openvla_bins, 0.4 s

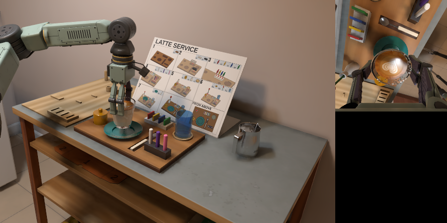R -147 -20 1017, -6 90 43, -26 40 -88, 82. Base. Camera 546, 6 -90 -43

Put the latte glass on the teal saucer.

128 129 129 128 128 128 159 128 128 128
